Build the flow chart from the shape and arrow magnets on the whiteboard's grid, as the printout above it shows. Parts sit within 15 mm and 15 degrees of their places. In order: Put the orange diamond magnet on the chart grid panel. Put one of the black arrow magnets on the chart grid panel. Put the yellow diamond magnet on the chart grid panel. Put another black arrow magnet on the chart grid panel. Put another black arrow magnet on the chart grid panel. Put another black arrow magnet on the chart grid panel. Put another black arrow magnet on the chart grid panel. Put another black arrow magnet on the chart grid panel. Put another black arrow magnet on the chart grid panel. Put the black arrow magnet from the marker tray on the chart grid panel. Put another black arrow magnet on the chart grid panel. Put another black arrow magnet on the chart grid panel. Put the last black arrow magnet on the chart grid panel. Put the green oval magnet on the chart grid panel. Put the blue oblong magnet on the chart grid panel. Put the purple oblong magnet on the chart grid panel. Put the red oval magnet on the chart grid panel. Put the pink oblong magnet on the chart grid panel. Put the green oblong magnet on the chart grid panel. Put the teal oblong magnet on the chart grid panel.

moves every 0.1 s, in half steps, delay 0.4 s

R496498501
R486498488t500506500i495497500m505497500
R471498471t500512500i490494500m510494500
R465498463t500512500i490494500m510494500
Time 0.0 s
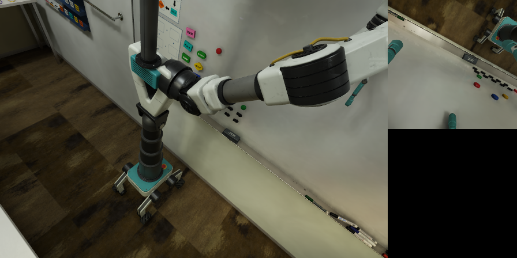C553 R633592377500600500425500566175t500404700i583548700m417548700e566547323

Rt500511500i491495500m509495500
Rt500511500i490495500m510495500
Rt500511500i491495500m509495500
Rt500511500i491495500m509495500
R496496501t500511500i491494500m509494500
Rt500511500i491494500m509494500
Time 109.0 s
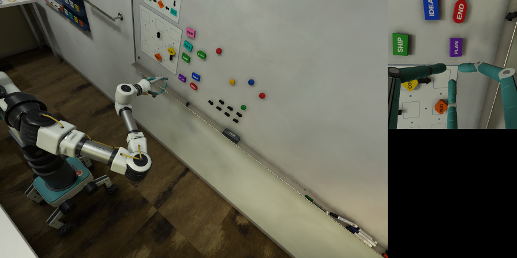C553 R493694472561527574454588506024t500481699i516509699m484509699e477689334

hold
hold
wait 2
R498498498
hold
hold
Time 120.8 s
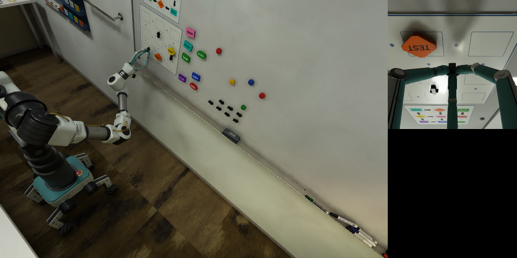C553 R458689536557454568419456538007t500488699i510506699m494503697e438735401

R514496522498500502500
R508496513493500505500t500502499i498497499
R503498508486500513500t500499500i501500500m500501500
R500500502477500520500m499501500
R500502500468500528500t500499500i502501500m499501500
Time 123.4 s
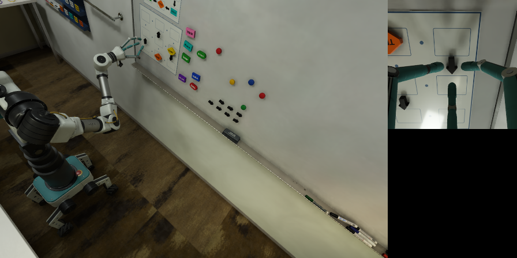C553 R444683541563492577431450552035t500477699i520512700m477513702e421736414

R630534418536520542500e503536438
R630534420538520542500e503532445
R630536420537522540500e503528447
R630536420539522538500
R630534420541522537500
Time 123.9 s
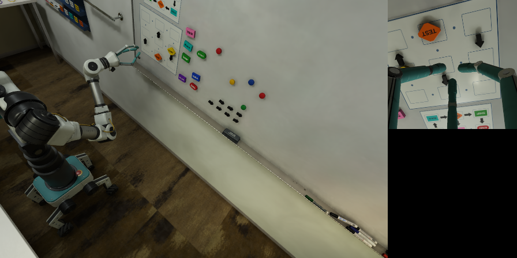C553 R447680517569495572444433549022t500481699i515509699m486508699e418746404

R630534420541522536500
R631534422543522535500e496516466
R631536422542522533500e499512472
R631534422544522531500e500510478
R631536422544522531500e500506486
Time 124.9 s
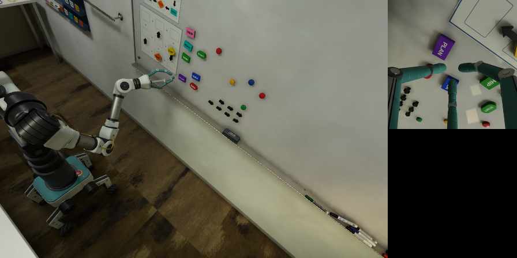C553 R506696483588504548502400504023t500481700i516509700m485509699e417754388

R629532423549524522500
R623532428546524520500
R614530433542522517500
R594524445535520512500
R571518455528516509500
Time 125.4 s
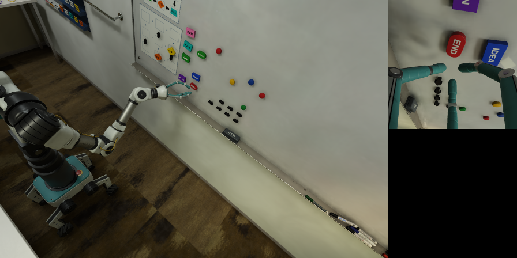C553 R534704467594507534518406470023t500481700i516509700m485509699e418753389

R542510472
R520502486
hold
hold
hold
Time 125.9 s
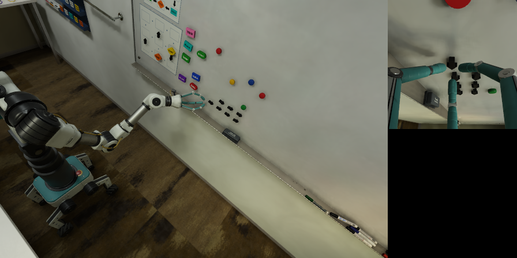C553 R555710455597510523522420444023t500481700i516509700m485509699e422750393

R517498507500500498500
R537500514497500496500e533482502
R544500521e538478506
R536500520497500496500
R521498517
R510496512
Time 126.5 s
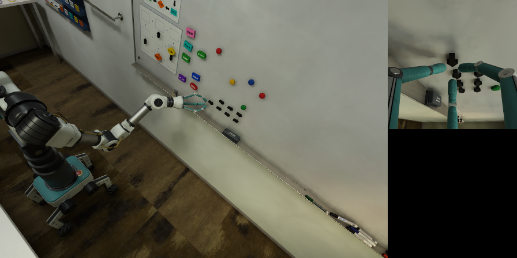C553 R557711454597511522522421442023t500481700i516509700m485509699e423749394

R506496509
R503496506
hold
hold
Rt500501500i498498500m502499500
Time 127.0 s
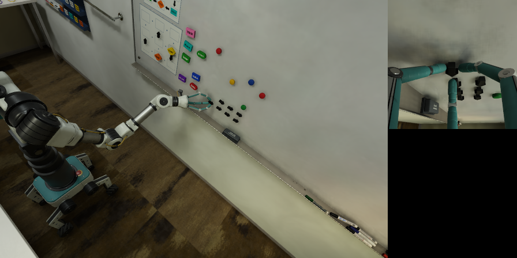C553 R565711458597509522520420443023t500481700i516509700m485509699e428745396

R501494504t500504500i496497500m504498500
Ri496497500
Rt500503501i496497500m504498500
Rt500497501i497497500m504498500
Rt500499500i498498499m501499500
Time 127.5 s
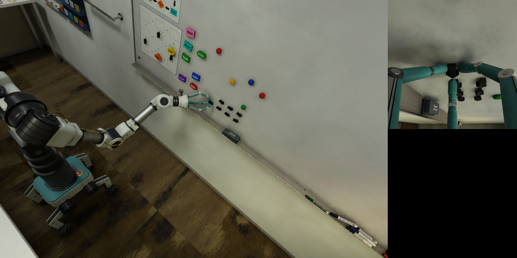C553 R565711458597509522520420443019t500485699i514509699m486508699e429745396

Rt500504499i493495497m505497498
Rt500506498i492495496m506496497
R498496500
R491496493t500506498
R483496485
R475496474t500505499i494495498m502498500
R468494467i496494498m499500501
R475496474t500504499m498501501
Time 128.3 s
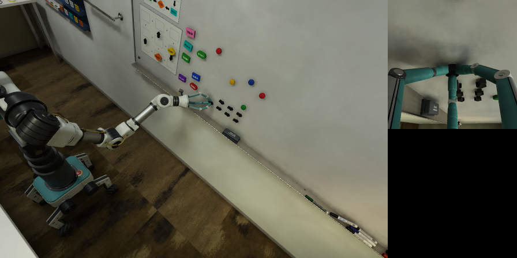C553 R565711458597509522520420443009t500488699i509506699m492505698e429745396

R483496485m499501500
Ri497493498
Rt500503499i498494499
hold
Rt500504499m501500500
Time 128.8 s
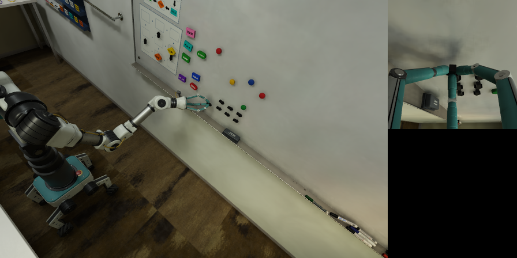C553 R562711454597509522520420443008t500488699i509507699m493504698e426748393

R485494507495498497500
R464488516488492490500
R431482536477486482500
R400474556463480472500e476530453
R379468576455476463500e477530447
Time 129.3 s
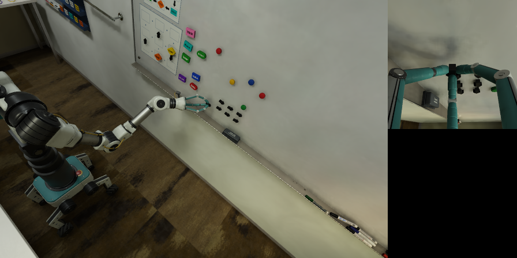C553 R561711453597509522520420443009t500488699i510507700m493504698e425748393

R371464587450476456500e482526446
R372464595449476452500e488520455
R373466599451478450500e494514467
R375466601452482447500e499508474
R377466601454484445500e507504481
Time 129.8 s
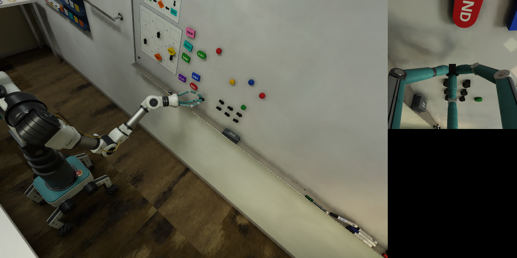C553 R547707461595501530513409460008t500488699i510507700m493504698e421753387

R378466603454488443500e512498488
R378466603456490443500e517494495
R378464603457492440500
R378464603461494438500i496495498m501499500
R380466604462498436500i495494497m502499499
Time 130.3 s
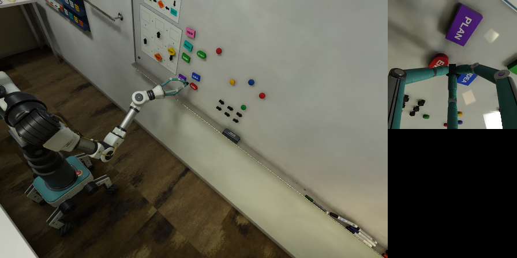C553 R522700482587482546483402493008t500488699i510507700m493504698e419756380

R382464606464500435500t500505498i494493497m503498499
R389466607469502436500t500506498i493493497
R401466607471504440500
R420472597479504447500
R439476582482504456500t500506498
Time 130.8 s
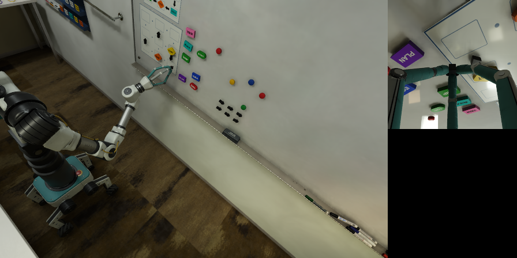C553 R496692503573463557445419518008t500488699i510506699m494504698e423754382

R464482563489504470500i495493498m500499500
R490488546t500504499i496494498m499500500
R506492535495500495500
R512496524496498501500
R509496515493498505500t500502499i498497499
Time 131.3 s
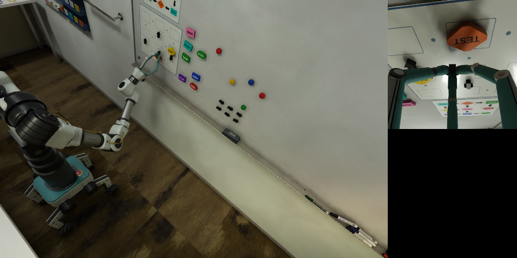C553 R478686522558449563420449532007t500488699i509506699m495503697e429746392

R505498507488500512500t500501500i500500501
R500498502479500520500t500499500i500501500
R500500500470502526500t500498500i501501500m499501501e418534520
R500502498465500531500t500497500i502500500m499501501e415530527
R499506496461500533500t500497500i503501500m499501501e434516530
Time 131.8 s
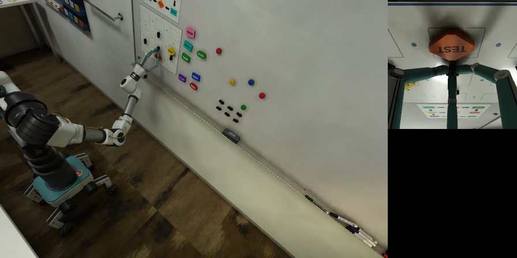C553 R476684531554447565416458535008t500488699i510507700m493503697e432742397

R497512496461500535500t500492500i508504499m492504501
R496512499463500531500m489505501
R494510501470500526500t500495500m489504501
Ri502500500m492503502
R496500503489500508500i501500500
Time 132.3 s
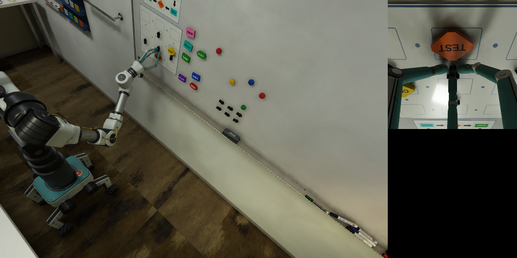C553 R476685531561469573424452544016t500484699i513508700m489507698e418748400

hold
Rm498501502
hold
Rm499502503
R503500506
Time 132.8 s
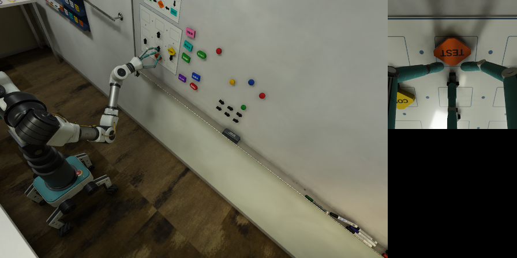C553 R476688530564491576431450552035t500477699i520512699m477512698e417747403

R508502509m499503502
R510500512m499503502
R508496511
R465470463498500502500m499504503
R411438400
R360406340498500500500m500501501
